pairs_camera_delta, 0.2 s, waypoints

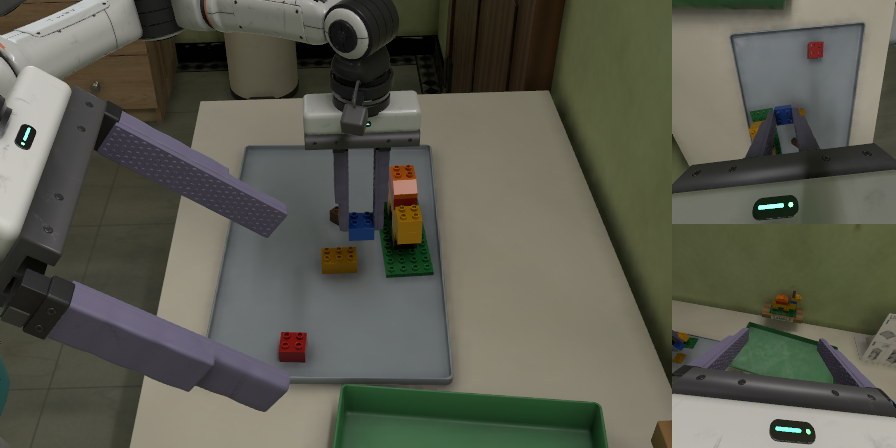R -43 38 479, 80 43 41, 5 64 -77, 128. L 31 -8 1026, 2 77 64, -100 4 -2, 30. Base. Camera 774, -3 -77 -64

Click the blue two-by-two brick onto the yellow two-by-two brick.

R: position x=+0 y=+0 z=+0 | L: position x=+39 y=-30 z=+14 rotation rx=+0.4 ry=-0.1 rz=-0.9 grip=-9 | base forward=+0 left=+0 turn_left=+0.0
